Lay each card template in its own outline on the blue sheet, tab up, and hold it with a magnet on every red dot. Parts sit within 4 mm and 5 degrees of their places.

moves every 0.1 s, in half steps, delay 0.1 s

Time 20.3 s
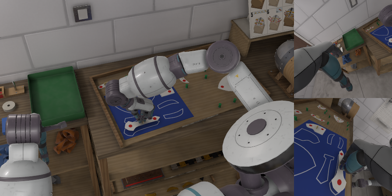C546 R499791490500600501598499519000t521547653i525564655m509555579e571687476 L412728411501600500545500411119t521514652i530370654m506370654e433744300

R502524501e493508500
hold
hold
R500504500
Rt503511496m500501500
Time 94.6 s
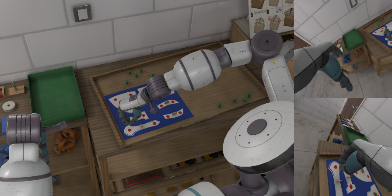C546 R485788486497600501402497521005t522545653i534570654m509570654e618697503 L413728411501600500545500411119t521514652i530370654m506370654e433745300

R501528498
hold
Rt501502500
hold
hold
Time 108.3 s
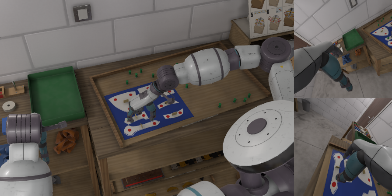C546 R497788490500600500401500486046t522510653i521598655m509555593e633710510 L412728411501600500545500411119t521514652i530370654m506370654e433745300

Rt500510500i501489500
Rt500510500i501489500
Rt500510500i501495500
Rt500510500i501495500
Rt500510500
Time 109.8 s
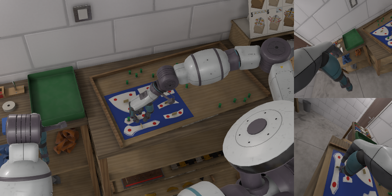C546 R497788490500600500401500486005t522540653i524575654m509554592e633711510 L412728411501600500545500411119t521514652i530370654m506370654e433745300

R501516498t500502500i500498500
R501530498t500505500i501495500
R500536500i501494500
R499532502t500504500i501495500
R500524500t499503500i500495500
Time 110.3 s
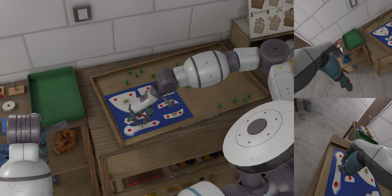C546 R497792490500600500401500486003t522542653i524574655m509555593e633713510 L412728411501600500545500411119t521514652i530370654m506370654e433745300

R501514498t499503500i500495500
Rt499504500i500495500
R502502501t500504500i501495500
Rt500504500
Rt500504500
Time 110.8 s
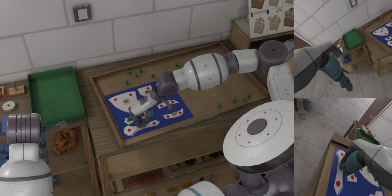C546 R498796490500600500401500486000t521546653i525568656m509555593e632715511 L412728411501600500545500411119t521514652i530370654m506370654e433745300

Rt501503499i501494498m500500499
Rt501507497i501490496m500500496
Rt501511496i502487495
Rm500500496
Ri502489496m500500496
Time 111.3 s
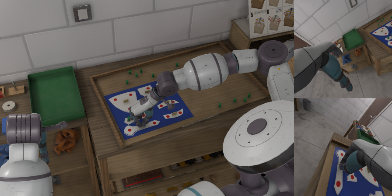C546 R498796490500600500401500486000t521548653i525565655m509555590e632715511 L412728411501600500545500411119t521514652i530370654m506370654e433745300

Rm500500496
R500498500m500500496
R499490502e495488496
R499484502501502498500m500500496e498484496
R499494502501504498500e501492498
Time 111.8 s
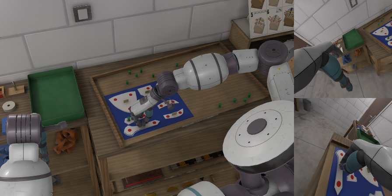C546 R498795490500600500401500486000t521548653i525565655m509555584e632714510 L412728411501600500545500411119t521514652i530370654m506370654e433745300

R500510500500504500500m500500496e496498499
R502518501
R500512500
hold
R500504500
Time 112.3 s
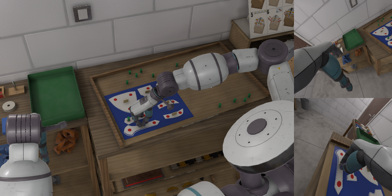C546 R498796491500600500401500488000t521548653i525565655m509555579e632714510 L412728411501600500545500411119t521514652i530370654m506370654e433745300

R500504500
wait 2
R500502497500496500500
R499502494500492500500
R498502496
Rt503511496m500501499
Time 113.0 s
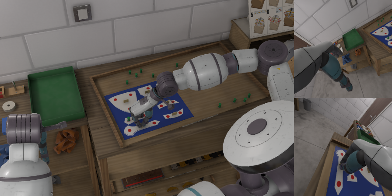C546 R498796490500600500401500485000t521548653i525565655m509555579e632715511 L413728411501600500545500411119t521514652i530370654m506370654e433745300

R498502499500498500500
hold
hold
hold
R501500498498496499500
R501500498498494499500
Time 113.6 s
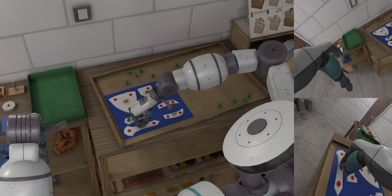C546 R497796490500600500401500484000t521548652i525565655m509556578e632715511 L413728411501600500545500411119t521514652i530370654m506370654e433745300

R500500500500494500500
hold
R500500500
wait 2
Rt501505498i501495498
Rt500501500i500499500
Rt500499500i500501500
hold
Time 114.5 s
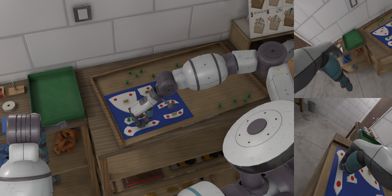C546 R497796490500600500402500481000t521547653i525565655m509556578e632717511 L412728411501600500545500411119t521514652i530370654m506370654e433745300

Rt500499500i500501500
Ri500501500
Rt500495500i499505500m500500501
Rt501490500i498514500m500499506
Ri498512500m500500507
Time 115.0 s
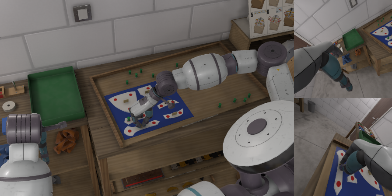C546 R497796490500600500402500481000t521545653i525568655m509556578e632717511 L412728411501600500545500411119t521514652i530370654m506370654e433745300

Rm500499509
Rt500499501m500500505
hold
R500492500m500500503
R500476500m500500503
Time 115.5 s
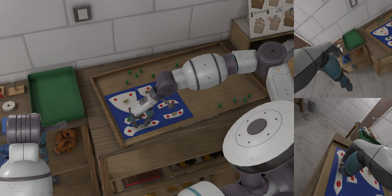C546 R497796490500600500402500481011t522536654i523580655m509555588e632717511 L412728411501600500545500411119t521514652i530370654m506370654e433745300

R498456509e504480495
R495438524m500500502e502476494
R491444538m500500502
R488466549
R490492543
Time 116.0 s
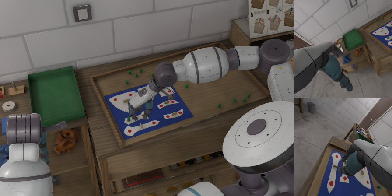C546 R496785494500600500402500481010t522537654i523580655m509555592e633713510 L412728411501600500545500411119t521514652i530370654m506370654e433745300

hold
hold
hold
hold
hold
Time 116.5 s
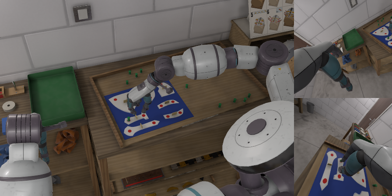C546 R495784499500600500402500481010t522537654i523580655m509555593e632715511 L412728411501600500545500411119t521514652i530370654m506370654e433745300

R499500502t500499500i500502501m500500501
Rt499488501i500514502m499501513
Rt499470502i502526502m498512538
Rt500459500i506536500m497544556
Rt501462497i507532498m501566545
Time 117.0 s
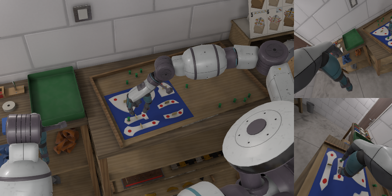C546 R495784499500600500402500481030t521524655i523594657m508555610e632715511 L412728411501600500545500411119t521514652i530370654m506370654e433745300

Ri507520497
Ri506512497m503530503
Rt500496499m501516500
hold
R499500504t500506501i500496501m500495500
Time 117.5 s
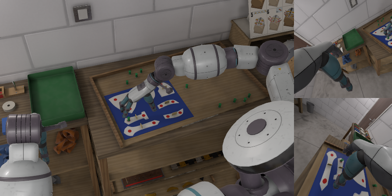C546 R495784499500600500402500481119t522487652i534629654m509624655e632715511 L412728411501600500545500411119t521514652i530370654m506370654e433745300

R496500522499502504500t500511502i500491501m500489500e502504501
R491502538498502506500t500511501i500489501m500489500
R489502552499506504500t499510500i500490500m500492500
R486504555500508503500t499510500i500490500m500491500
R486500555502510501500t500510500i500490500m500490500e490502500
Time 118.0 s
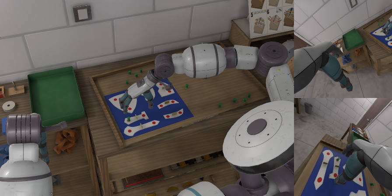C546 R494784506497600499402497483097t522499654i534617655m509616655e632718511 L413728411501600500545500411119t521514652i530370654m506370654e433745300

R486500555500512500500t500511500i500490500m500489500e486500499
R486498555500512500500t500510500i500490500m500489500e486500499
R486502555500512500500t500510500i500490500m500489500e483504500
R485498556502512501500t500509500i500490500m500489500e486502499
R486504555502512501500t500509500i500489500m500489500e486504499
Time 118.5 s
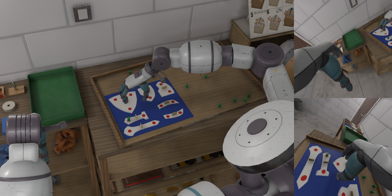C546 R490784521497600499400497493065t521515654i534601655m509600655e628719511 L412728411501600500545500411119t521514652i530370654m506370654e433744300

R485498556502512501500t500509500i500489500m500489500
R486502555501512498500t500509500i500489500m500489500
R486502555501512498500t500510500m500494500
R486500555502512501500t500511500i500493500m500494500
R486500555502512501500t500501499i500497499m500498499e476500499
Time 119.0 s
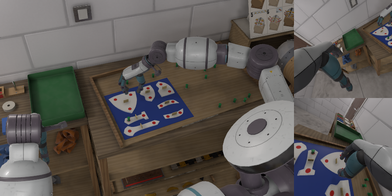C546 R486784535497600500400497503035t521529654i534585655m509583655e623721511 L412728411501600500545500411119t521514652i530370654m506370654e433745300

R486500555502512501500t500504499i500494499m500495499e472500497
R486500555502512501500t500501500i500498500m500499500e475502496
R486502555502512501500t500501500i500501500
R485502556501512498500t500505499i500498499m500498499
R485504556501512498500t500501500i500499500m501500500
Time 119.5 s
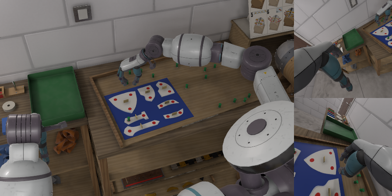C546 R483784550497600500401497514025t521534653i534580655m509579655e616722510 L412728411501600500545500411119t521514652i530370654m506370654e433745300

R485508554502508501500t500501500m500499500
R489514547502506501500t500504499i500498500m500498499
R491520531t500500501i500501500m500501500e478514496
R495518516i500501500e487506498
R498510503t500499501
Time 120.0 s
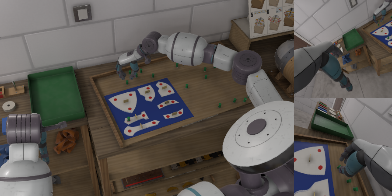C546 R480787562497600500402497521019t521538652i534578654m509577654e608727509 L412728411501600500545500411119t521514652i530370654m506370654e433745300

hold
hold
hold
R502512501t500504500i500498500m500498500
R502524501t500506500i500496500m500496500
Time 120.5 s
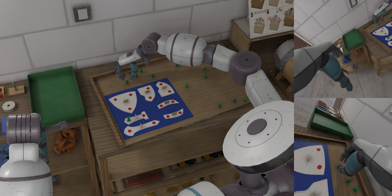C546 R479789563497600501402497521022t521537654i534579654m509579654e608727509 L413728411501600500545500411119t521514652i530370654m506370654e433745300

R502530501t500506500i500495500m500495500
R500528500t500506500i500495500m500495500
R500520500t500505500i500495500m500495500
R500510500t500505500i500495500m500495500
R500504500t500505500i500495500m500495500
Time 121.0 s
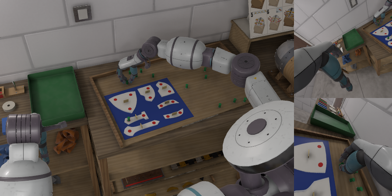C546 R480795563497600501402497521007t522545654i534573655m509573654e608731510 L412728411501600500545500411119t521514652i530370654m506370654e433745300

R500502500t500501499i500499500m500499500
Rt500503498
hold
Rt500503499i499499499
Rt500502500
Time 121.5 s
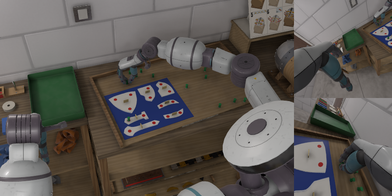C546 R480795563497600501402497521004t521546653i534571655m509571655e608731510 L412728411501600500545500411119t521514652i530370654m506370654e433745300

hold
hold
R500482500
R501460496e504474498
R502440474e520454497
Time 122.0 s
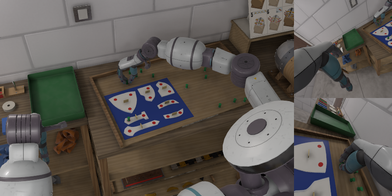C546 R480794563497600501402497521005t521546654i534571655m509571655e608731510 L412728411501600500545500411119t521514652i530370654m506370654e433745300

R504436445e528444499
R507452418e540444500 Le500500500
R509476402e541446499
R508500393e535452497
R507500395
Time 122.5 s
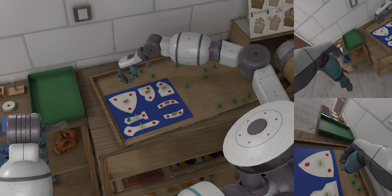C546 R481782547497600501402497521005t521546654i534571655m509571655e616718509 L413728411501600500545500411119t521514652i530370654m506370654e433745300

R507498392
R509502392e517458490
R509500392e510454487
R508500393e504454485
R508500393e500452483
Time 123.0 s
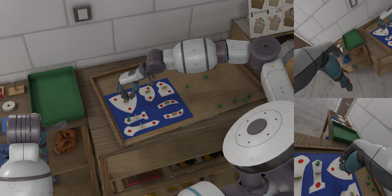C546 R483782519497600501402496521005t521546654i534571655m509571655e622705507 L413728411501600500545500411119t521514652i530370654m506370654e433745300

R508500393e496454482
R510506394e490462483
R509514399e492488494
R506536416e490528510
R505556441e485540514
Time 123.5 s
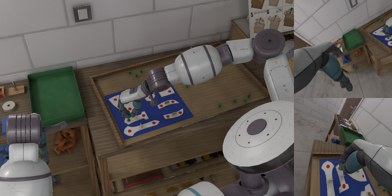C546 R485783492497600501402496521005t521546654i534571655m509571655e620695503 L412728411501600500545500411119t521514652i530370654m506370654e433745300

R503560470e487532510
R500544490e486520505
R500522497e495512504
hold
R500502500
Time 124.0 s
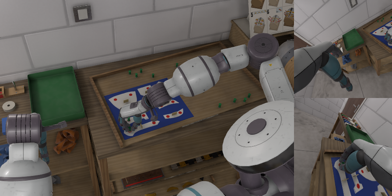C546 R485795484497600501402497521005t521546654i533571654m509571655e618702505 L412728411501600500545500411119t521514652i530370654m506370654e433745300

hold
hold
R500500500
Rt500501500i500499500
Rt500501500i500499500m500499500
R500500500500498500500t500499500i500501500m500501500
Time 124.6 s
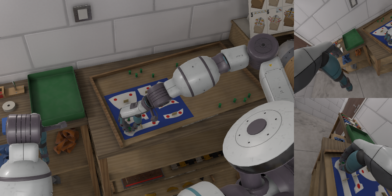C546 R485795483497600501402497521005t521546654i534572655m509571655e618703505 L412728411501600500545500411119t521514652i530370654m506370654e433745300

hold
Rt500499500i500502500m500502500
Rt500498500i500502500m500502500
R500496500t500495500i500505500m500506500
R500492500500502500500t500492500i500507500m500507500
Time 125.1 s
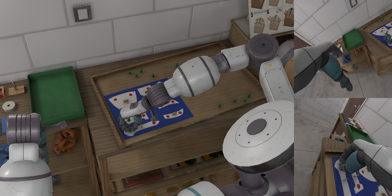C546 R485795483497600501402497520010t521544654i534574655m509574655e618703505 L412728411501600500545500411119t521514652i530370654m506370654e433745300

R500484500i500505500m500505500
R500476500i500502500
R503466512
R510458533
R520462560500502500500e537488501
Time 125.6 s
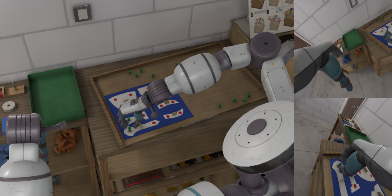C546 R486789485497600501402497521022t521537654i534579655m509580655e619701505 L412728411501600500545500411119t521514652i530370654m506370654e433745300

R526478588500504500500e544500505
R531492604500504500500e547514511
R532500610500506500500e545526514
R532500610500508500500e540528513
R532500607500508500500e537526511
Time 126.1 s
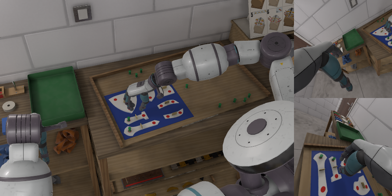C546 R493785509497600501403497524022t521537654i534579655m509580655e630702507 L413728411501600500545500411119t521514652i530370654m506370654e433745300

R532498607500506500500e528524509
R532500607500506500500e526528509
R532498610502508501500e524526508
R533500608503508500500e520526507
R533500608501508498500e512526507
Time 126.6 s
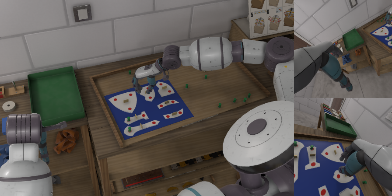C546 R502785537497600501405497530022t521537654i534579655m509580655e638709509 L412728411501600500545500411119t521514652i530370654m506370654e433745300

R532500607500506500500e507528508
R531502609500506500500
R532500610502506501500
R531508601503506500500
R526516588e488528506
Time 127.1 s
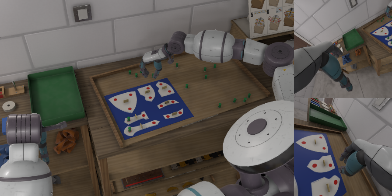C546 R511785566497600501407497536022t521537654i534579655m509580655e640718511 L412728411501600500545500411119t521514652i530370654m506370654e433745300

R517524560
R508526529500502500500
R501520508
hold
hold
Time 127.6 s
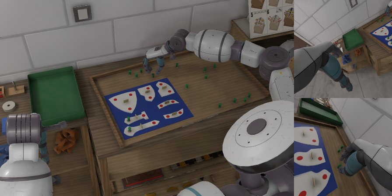C546 R514790576497600501407497537023t521537654i534579655m509580655e638724513 L412728411501600500545500411119t521514652i530370654m506370654e433745300

hold
R500508500t501506500i500497500m500496500
R501518498t501508500i500495500m500494500
R501524498i500495500m500494500
R500520500t500506500i500495500m500494500
